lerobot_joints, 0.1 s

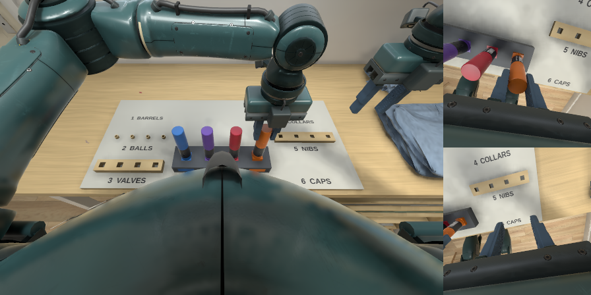R joints 95 73 -79 119 -81 103 -132, 372 -318 215, 0 0 -100, 0 -100 0, 46. L joints 95 -1 -89 96 95 -90 98, 342 -101 156, 0 -1 -100, 1 -100 1, 27. Torso joints 361. Base. Head 0 57. Camera 99 0 475, 54 0 -84, 0 -100 0
{"right_j1.pos": 95.2, "right_j2.pos": 72.7, "right_j3.pos": -78.7, "right_j4.pos": 118.9, "right_j5.pos": -80.7, "right_j6.pos": 103.3, "right_j7.pos": -132.4, "right_grip.pos": 42, "left_j1.pos": 94.8, "left_j2.pos": -1.4, "left_j3.pos": -89.3, "left_j4.pos": 95.6, "left_j5.pos": 94.6, "left_j6.pos": -89.7, "left_j7.pos": 97.5, "left_grip.pos": 25, "t1.pos": 360.6, "forward.pos": 0.0, "left.pos": 0.0, "turn_left.pos": 0.0, "pan.pos": 0.1, "tilt.pos": 57.2}

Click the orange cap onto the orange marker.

{"right_j1.pos": 95.2, "right_j2.pos": 72.7, "right_j3.pos": -78.7, "right_j4.pos": 118.9, "right_j5.pos": -80.7, "right_j6.pos": 103.3, "right_j7.pos": -132.4, "right_grip.pos": 42, "left_j1.pos": 94.6, "left_j2.pos": -1.5, "left_j3.pos": -89.4, "left_j4.pos": 95.5, "left_j5.pos": 94.6, "left_j6.pos": -89.6, "left_j7.pos": 97.5, "left_grip.pos": 0, "t1.pos": 360.7, "forward.pos": -0.2, "left.pos": -0.1, "turn_left.pos": 0.0, "pan.pos": 0.2, "tilt.pos": 57.2}
